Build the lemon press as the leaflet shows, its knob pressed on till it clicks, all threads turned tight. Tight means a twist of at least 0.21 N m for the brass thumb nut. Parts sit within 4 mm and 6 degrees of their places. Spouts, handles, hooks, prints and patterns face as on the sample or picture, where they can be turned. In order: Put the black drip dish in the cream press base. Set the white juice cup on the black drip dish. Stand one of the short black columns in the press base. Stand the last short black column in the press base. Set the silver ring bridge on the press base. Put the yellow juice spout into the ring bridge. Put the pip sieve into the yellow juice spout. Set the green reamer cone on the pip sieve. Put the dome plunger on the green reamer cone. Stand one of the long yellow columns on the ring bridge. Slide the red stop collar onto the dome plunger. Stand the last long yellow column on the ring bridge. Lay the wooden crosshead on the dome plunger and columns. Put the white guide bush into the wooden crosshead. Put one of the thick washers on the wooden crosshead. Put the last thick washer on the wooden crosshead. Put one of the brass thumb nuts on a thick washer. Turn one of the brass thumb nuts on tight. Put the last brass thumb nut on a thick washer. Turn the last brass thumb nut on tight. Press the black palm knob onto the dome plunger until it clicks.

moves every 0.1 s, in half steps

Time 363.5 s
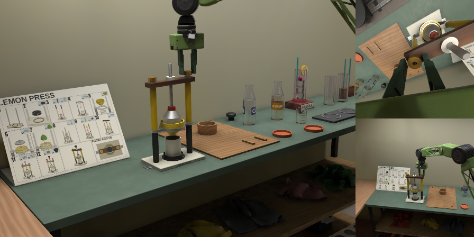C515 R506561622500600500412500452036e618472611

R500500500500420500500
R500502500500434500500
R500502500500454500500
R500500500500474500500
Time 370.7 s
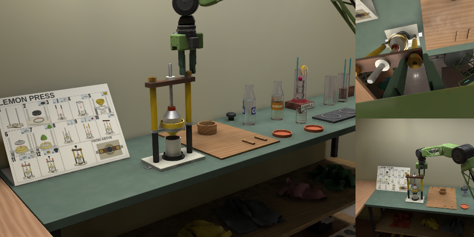C515 R506562622500600500577500564036e618472611

R500500500500418500500
R500500500500418500500
R500500500500418500500
R500500500500418500500
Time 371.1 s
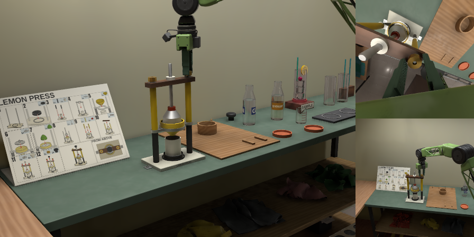C515 R506562622500600500519500598036e618472611

R500500500500418500500
R500500500500418500500
R500500500500418500500
R500500500500418500500
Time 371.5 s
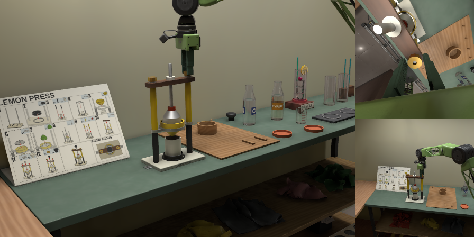C515 R506562622500600500460500592036e618472611

R500500500500416500500
R500500500500416500500
R500500500500418500500
R500500500500418500500
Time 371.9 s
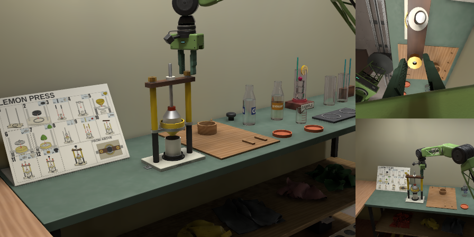C515 R506562622500600500414500552036e618472611

R500500500500418500500
R500500500500418500500
R500500500500418500500
R500500500500418500500
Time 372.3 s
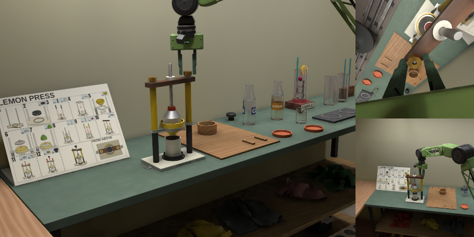C515 R506562622500600500400500493036e618472611

R500500500500418500500
R500500500500418502500
R500500500500418502500
R500498500500420500500
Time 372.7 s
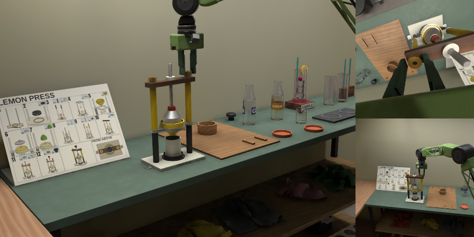C515 R506561622500600500422500438036e618472611

R498500500500436500500
R500502500500456500500
R502500500500476500500
R500500500
